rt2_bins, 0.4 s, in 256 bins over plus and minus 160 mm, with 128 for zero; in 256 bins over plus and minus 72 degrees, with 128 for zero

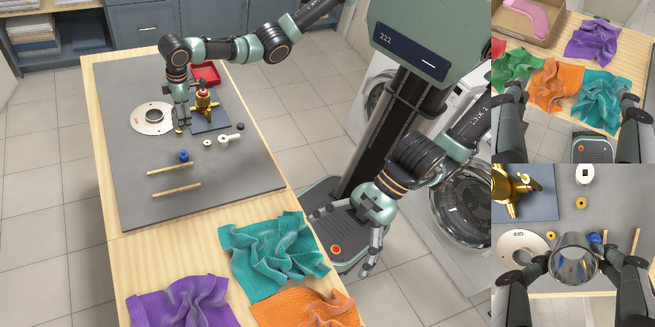R 610 -379 153, 0 0 -100, 30 95 0, 50, tips 0 -35 145, 12 32 146, -12 32 146. L 603 238 279, 58 0 -82, 0 -100 0, 126, tips 0 75 145, 12 -74 147, -12 -74 147. Base. Camera 994 346 933, -43 -46 -78, -78 62 7

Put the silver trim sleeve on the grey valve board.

0 114 192 88 128 128 128 184 128 128 128 128 128 128 128 128 128 128 128 128 128 128 128 0 128 128 128 128 128 128 128 128 128 128 128 128
